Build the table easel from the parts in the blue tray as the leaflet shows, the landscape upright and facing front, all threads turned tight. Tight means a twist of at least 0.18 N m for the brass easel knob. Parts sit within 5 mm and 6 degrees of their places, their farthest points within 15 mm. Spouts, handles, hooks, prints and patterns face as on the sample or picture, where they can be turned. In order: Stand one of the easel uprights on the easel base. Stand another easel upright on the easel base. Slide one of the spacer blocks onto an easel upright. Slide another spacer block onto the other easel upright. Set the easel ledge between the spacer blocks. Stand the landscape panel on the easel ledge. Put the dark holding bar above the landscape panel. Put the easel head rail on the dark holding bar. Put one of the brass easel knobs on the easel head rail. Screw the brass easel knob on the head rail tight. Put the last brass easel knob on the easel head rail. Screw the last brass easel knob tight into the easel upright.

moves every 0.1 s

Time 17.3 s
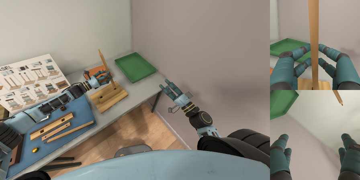C554 R544595329446486583446430453112t519434631i519566631m481566631r481434631e584600207 L455608362576500565564480426009t519512630i519486631m481487631r481513630e388580259

L502507499501497503500
hold
L501502499
hold
hold
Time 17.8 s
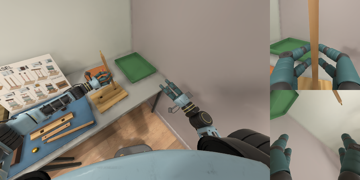C554 R544595329446486583446430453112t519434631i519566631m481566631r481434631e584600207 L455610362574501567566482427009t519512630i519486631m481487631r481513630e388582259

hold
L500500499
L500501499
L500503498
L501504498
L501504498
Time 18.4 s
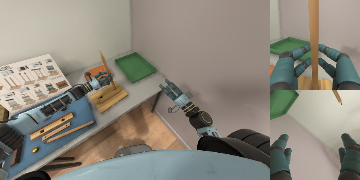C554 R544595329446486583446430453112t519434631i519566631m481566631r481434631e584600207 L455611362574501567566482427009t519512630i519486631m481487631r481513630e389582259

L501505498
L501504498
L501503498
L501501499
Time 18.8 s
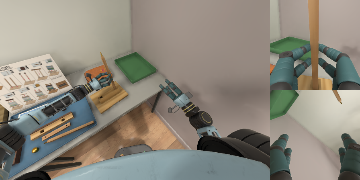C554 R544595329446486583446430453112t519434631i519566631m481566631r481434631e584600208 L455612362574501567566482427009t519512630i519486631m481487631r481513630e389583259

hold
hold
hold
L501504498
L501508498
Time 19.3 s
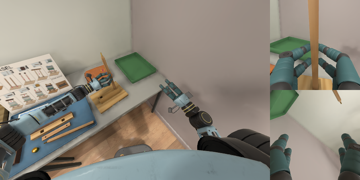C554 R544595329446486583446430453112t519434631i519566631m481566631r481434631e584600208 L455613362574501567566482427009t519512630i519486631m481487631r481513630e389583259

L502514497
L503518496t500473484i500544464
L503520496
L503519496
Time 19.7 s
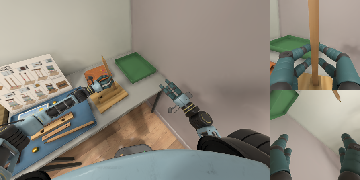C554 R544595329446486583446430453112t519434631i519566631m481566631r481434631e584600208 L456618361574501567566482427009t519512630i519487631m481487631r481513630e391586259

L502515497
L501511497
L501507498
hold
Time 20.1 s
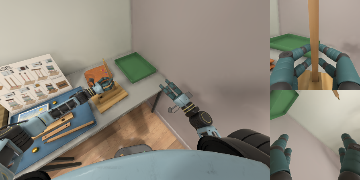C554 R544595329446486583446430453112t519434631i519566631m481566631r481434631e584600208 L456621361574501567566482427009t519512630i519487631m481488631r481513630e392588259

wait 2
L500502499t500479489i500536475m500534477r500468479
L500501499t500492497i500514494m500513494r500488495
Lt500501500i500499500m500499500r500501500
L500501498t500503500i500497500m500497500r500503500
L498502496t500505500i500495500m500495500r500504500
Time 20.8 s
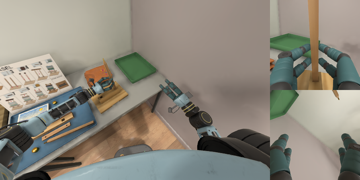C554 R544595329446486583446430453112t519434631i519566631m481566631r481434631e584600208 L456621361574501567566482427014t519514631i519484631m481485631r481515631e392588259

L496502493t500509500i500492500m500491500r500509500
L490501488501500500500
L484499482502500501500i500496500m500495500r500504501
L482496476509500502500
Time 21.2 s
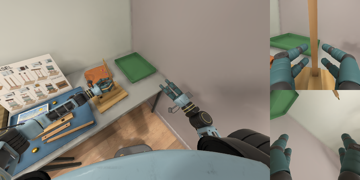C554 R544595329446486583446430453112t519434631i519566631m481566631r481434631e584600207 L453622357574501567566483427029t519523631i519477631m481477631r481523631e390587255

L484493473517499504500e490501477
L490488470528499507500e495508476
L494483470538499510500
L493480469545498512500
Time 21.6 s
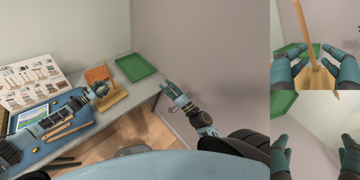C554 R544595329446486583446430453112t519434631i519566631m481566631r481434631e584600208 L449618347574487566567509426030t519523631i519477631m481477631r481523631e387589247

L490479467548498514500
L486480464549498516500
L484481461549499518500
L482485458549501519500
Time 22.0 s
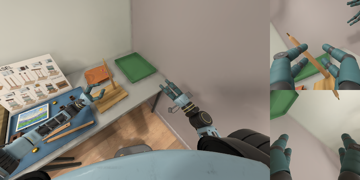C554 R544595329446486583446430453112t519434631i519566631m481566631r481434631e584600208 L444611335577467554562559448030t519523631i519477631m481477631r481523631e387591241

L482489456548503521500
L482494455547505522500
L482497455545506522500
L482501455543508523500
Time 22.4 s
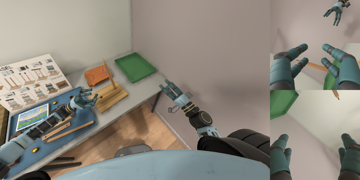C554 R544595329446486583446430453112t519434631i519566631m481566631r481434631e584600208 L438608320588464530540591490030t519523631i519477631m481477631r481523631e385589237

L482504457541509524500
L482508460539510525500
L481509464537512525500
L481510469534513526500
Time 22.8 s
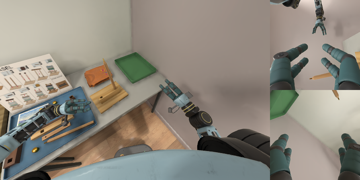C554 R544595329446486583446430453112t519434631i519566631m481566631r481434631e584600208 L432611305598483507514594532030t519523631i519477631m481477631r481523631e380583235

L481511473531513527500
L482511478529513529500
L482511482527512530500
L483512487524512530500
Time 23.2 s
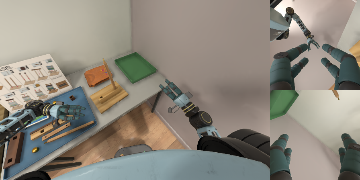C554 R544595329446486583446430453112t519434631i519566631m481566631r481434631e584600208 L425616297598517492492577563030t519523631i519477631m481477631r481523631e376574232

L483513490521511531500
L483514493519511532500
L483515495517510533500
L484516495514509533500
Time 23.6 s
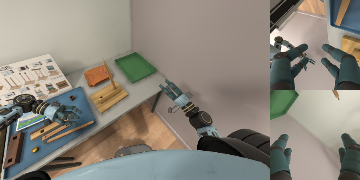C554 R544595329446486583446430453112t519434631i519566631m481566631r481434631e584600208 L419622294583554488477553582030t519523631i519477631m481477631r481523631e373565228

L483517495512507533500
L483519494510506534500
L482521493509505534500
L482523490508503535500
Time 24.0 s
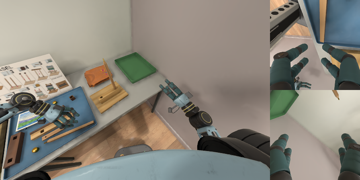C554 R544595329446486583446430453112t519434631i519566631m481566631r481434631e584600208 L412629292554584492467530590030t519523631i519477631m481477631r481523631e372558225

L481525487506501535500
L481525483505500534500
L482523482504499531500
L485518483503498525500
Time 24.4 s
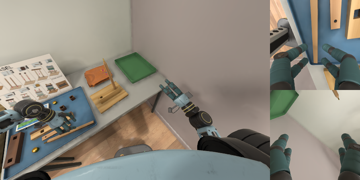C554 R544595329446486583446430453112t519434631i519566631m481566631r481434631e584600208 L404639287516599498460509591030t519523631i519477631m481477631r481523631e372553222

L489513487502498518500
L494507492501499510500
hold
hold
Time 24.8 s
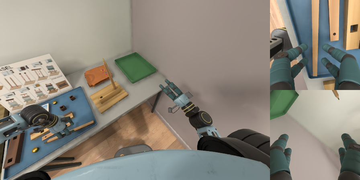C554 R544595329446486583446430453112t519434631i519566631m481566631r481434631e584600208 L401642284500600500458500591030t519523631i519477631m481477631r481523631e372553222

hold
hold
hold
L501500500
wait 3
L501505500
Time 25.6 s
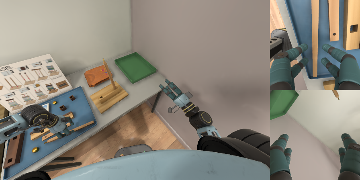C554 R544595329446486583446430453112t519434631i519566631m481566631r481434631e584600208 L401642284500600500458500591030t519523631i519477631m481477631r481523631e372553222

L501510500
L502518500500499501500
L501522500
L502523500
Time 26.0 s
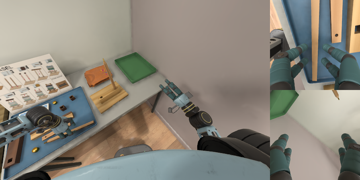C554 R544595329446486583446430453112t519434631i519566631m481566631r481434631e584600208 L401648284499600500457500590030t519523631i519477631m481477631r481523631e372557223

L501520499501500500500
L501514499
L500508499
hold
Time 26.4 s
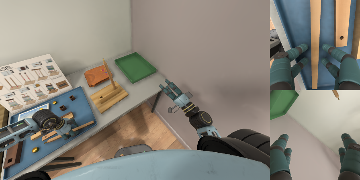C554 R544595329446486583446430453112t519434631i519566631m481566631r481434631e584600208 L401653284500600500457500590030t519523631i519477631m481477631r481523631e373561224

hold
L501500500
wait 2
Lt500496501i500506500m500505500r500494500
hold
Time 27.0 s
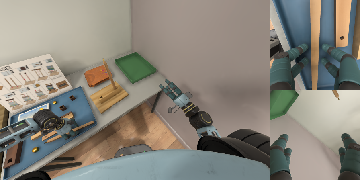C554 R544595329446486583446430453112t519434631i519566631m481566631r481434631e584600208 L401654284500600500457499590026t519521631i519479631m481479631r481520631e373561224

Lt500495500i500506500m500505500r500494500
Lt500494500i500506500m500505500r500494500
Lt500494500i500506500m500505500r500494500
Lt500494500i500506500m500505500r500494500
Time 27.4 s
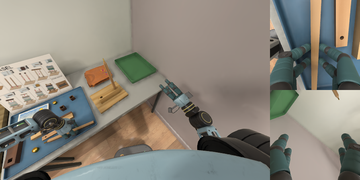C554 R544595329446486583446430453112t519434631i519566631m481566631r481434631e584600208 L401654284500600500457499590014t519515632i519485632m481484631r481514632e373561224

Lt500494500i500501500m500505500r500499500
Lt500488495i500518492m500517493r500482492
Lt499478487i500534479m500533480r500466479
Lt499471480i500545465m500543467r500457465
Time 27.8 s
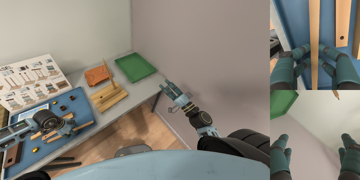C554 R544595329446486583446430453112t519434631i519566631m481566631r481434631e584600208 L401654284500600500457499590009t519512630i519486631m481486631r481512631e373561224

Li500544466m500542468r500458466
Lt500472482
Lt500473483r500459468
Li500543467
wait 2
L500497499
L500493499
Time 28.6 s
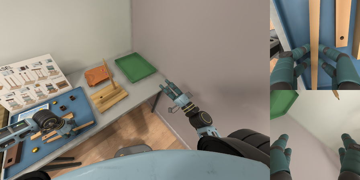C554 R544595329446486583446430453112t519434631i519566631m481566631r481434631e584600208 L401653284500600500457499590009t519511630i519486631m481486631r481512631e373561224

L500484500
L502475502
L507469509501502500500
L515468518503505501500
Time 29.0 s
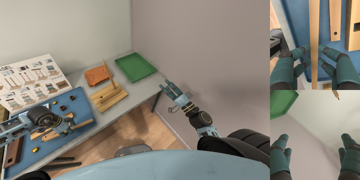C554 R544595329446486583446430453112t519434631i519566631m481566631r481434631e584600208 L402645286499600501458499591009t518511630i519486631m481486631r481512631e372557223

L524473533506509502500
L532478545509513503500
L535481555513518503500
L534482559516522503500e511534532
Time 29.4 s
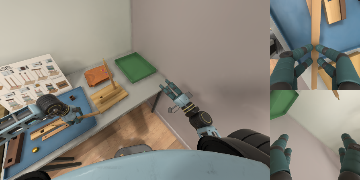C554 R544595329446486583446430453112t519434631i519566631m481566631r481434631e584600208 L413637302497599513474487596003t518509628i519489630m481488630r481513632e374567230

L530484559519528502500i500540469m500539470r500457466
L526486555522532501500i500533475m500533475r500462469
L521490548524536500500t500473482i500532477m500531477r500461468
L518493540525539500500
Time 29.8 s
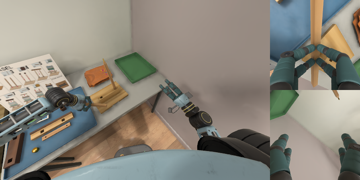C554 R544595329446486583446430453112t519434631i519566631m481566631r481434631e584600208 L422633322507593537512463592001t518511630i519493628m481493628r481510631e377574237

L515495533526539501500
L514495527527538501500
L513493524529535501500
L514491522532533502500
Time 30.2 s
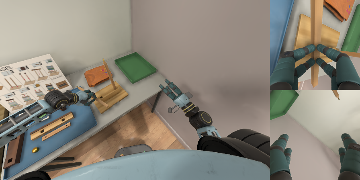C554 R544595329446486583446430453112t519434631i519566631m481566631r481434631e584600208 L427631332527578557549438562001t518511630i519493628m481493628r481510631e376574236

L515487522534529503500
L516484522536526504500t500472481i500531478m500531478
L517480522537522505500
L518477522539519506500
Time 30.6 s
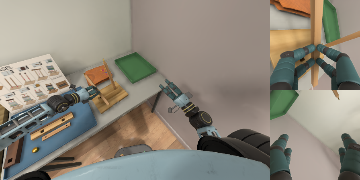C554 R544595329446486583446430453112t519434631i519566631m481566631r481434631e584600208 L434624341545552573564425514001t518511630i519493628m481493628r481510631e377574235

L517472521540517507500
L513469520541516508500
L504467514540517510500t500472480i500531479m500530479r500461467
L497468506539519513500
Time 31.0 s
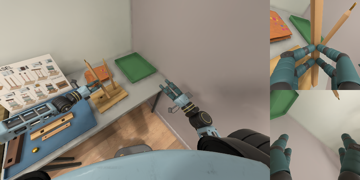C554 R544595329446486583446430453112t519434631i519566631m481566631r481434631e584600208 L438613348557519580570437465001t518511630i519493628m481493628r481510631e376570242

L489471496537521515500
L483477489534521517500
L482487486527518515500
L485498487520514512500t500471479i500530480m500530480
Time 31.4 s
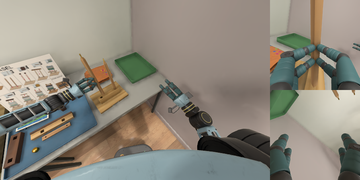C554 R544595329446486583446430453112t519434631i519566631m481566631r481434631e584600208 L433605345573502568566471431001t518511630i519493628m481493628r481510631e376565244

L491505491511508507500
L496507495
L500505497502501501500
L501502498
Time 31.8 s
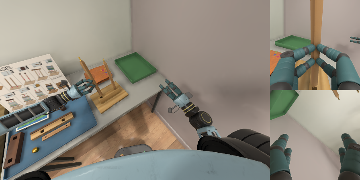C554 R544595329446486583446430453112t519434631i519566631m481566631r481434631e584600208 L432608343576500564563479425001t518511630i519493628m481492628r481510631e376566244

hold
hold
L499500498499497500500t500471478i500530481r500461466
L498500495498494501500
L497501493497492501500
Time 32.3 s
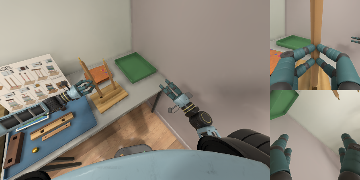C554 R544595329446486583446430453112t519434631i519566631m481566631r481434631e584600208 L431608343574501567565479427001t518511630i519493628m481492628r481510630e376566243

L497501492497492501500
L498501495498494501500t500470478i500529482m500529481
hold
hold
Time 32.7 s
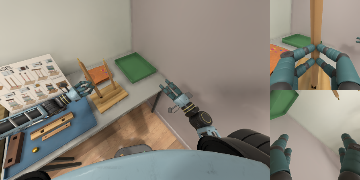C554 R544595329446486583446430453112t519434631i519566631m481566631r481434631e584600208 L430609341569504572571478433001t518510630i519493628m481492628r481509630e375565240

L501499499
hold
hold
L500499499501502500500t500470477i500529483
L500500500501504499500
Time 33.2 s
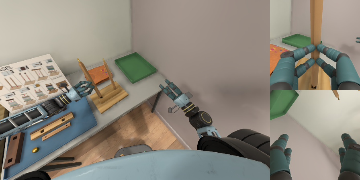C554 R544595329446486583446430453112t519434631i519566631m481566631r481434631e584600208 L430609341570503572570478432001t518510629i519493628m481492628r481509630e375565240

L500500501501507499500
L500500502501510498500
L499501502502513498500
L499501502502515498500
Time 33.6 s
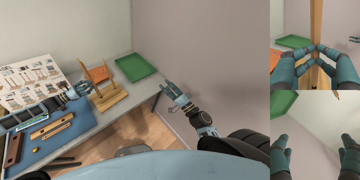C554 R544595329446486583446430453112t519434631i519566631m481566631r481434631e584600208 L430609342578500562561478424001t518510629i519493628m481492629r481509630e376566244

L499502502502516498500t500470476m500529482e509502528
L499502502502516498500
L500501502502516497500e513500533
L500501502502516497500
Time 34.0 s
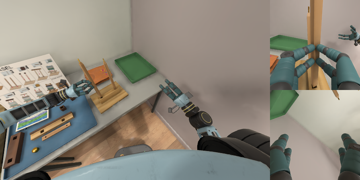C554 R544595329446486583446430453112t519434631i519566631m481566631r481434631e584600208 L429610342589496546544478413001t518510629i519492628m481492629r481509630e379567253

L500500503502516497500e520503538
L500501503503516498500
L501500503503515498500t500469475i500529483r500461466e526507537
L501501502502514498500
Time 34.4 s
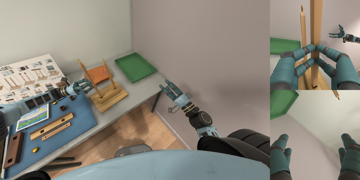C554 R544595329446486583446430453112t519434631i519566631m481566631r481434631e584600207 L429610343596492527525480405001t518510629i519492628m481492629r481509630e387569266

L501500502502511498500
L502499501501508499500
Le512503512
hold
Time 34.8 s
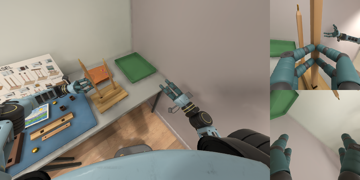C554 R544595329446486583446430453112t519434631i519566631m481566631r481434631e584600207 L430610343598491518516480403001t518510629i519492628m481492629r481509630e394572272

hold
hold
L500499499i500528484m500529482
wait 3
L500499498
hold
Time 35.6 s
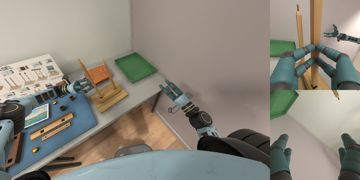C554 R544595329446486583446430453112t519434631i519566631m481566631r481434631e584600207 L429610343598491519516480403001t518510629i519492628m481492629r481509630e394571273

hold
hold
L501500499
L502500498501499500500
L502502498501498501500
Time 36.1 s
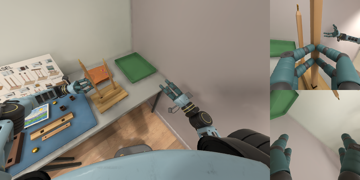C554 R544595329446486583446430453112t519434631i519566631m481566631r481434631e584600207 L429611343598491519517480403001t518510629i519492628m481492629r481509630e394571273

L502503498
L501504498
L502505498
L502504498
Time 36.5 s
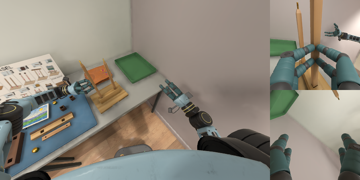C554 R544595329446486583446430453112t519434631i519566631m481566631r481434631e584600207 L430612343598492520518481404001t518510629i519492628m481492629r481509630e394571272

L502503498
hold
hold
L501504499
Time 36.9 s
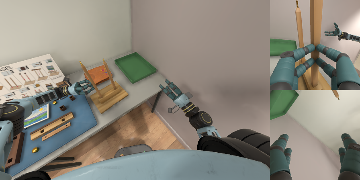C554 R544595329446486583446430453112t519434631i519566631m481566631r481434631e584600208 L430613343598492520518481404001t518510629i519492628m481492629r481509630e394572272

L502508498i500528485m500529483r500461465
L503514497
L503518496
L504520496
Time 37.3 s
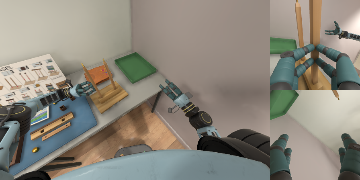C554 R544595329446486583446430453112t519434631i519566631m481566631r481434631e584600208 L430617342598491520518481404002t518510629i519491629m481491630r481509630e396575273

L503519496i500530483m500530481
L503516496
L502511497
L502507498
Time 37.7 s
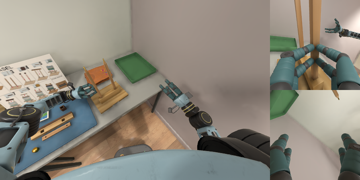C554 R544595329446486583446430453112t519434631i519566631m481566631r481434631e584600208 L431622341597491520519481404002t518510629i519491630m481491630r481509630e400580274

hold
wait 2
Lt500483490i500516493m500516493r500477486
L501501499t500499500i500499500m500501500r500501500
L501500499t500502500i500498500m500498500r500502500
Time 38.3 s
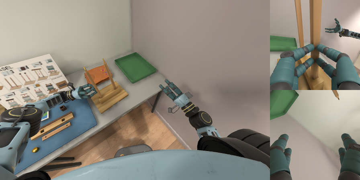C554 R544595329446486583446430453112t519434631i519566631m481566631r481434631e584600208 L431622341597491521519481404004t518511629i519490630m481490630r481510630e401580274

Lt500504500i500496500m500496500r500504500
L500501498t500511501i500489501m500489500r500512500
L497501497i500488501m500488501r500514500
L490502496t500507501i500491501m500491501
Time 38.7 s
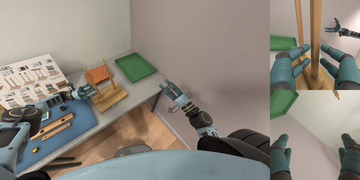C554 R544595329446486583446430453112t519434631i519566631m481566631r481434631e584600207 L430623341598492520518481404024t518520630i519480630m481480630r481521630e401580274

L484502495r500504501
L479501489t500502501
L479501481
L482501473
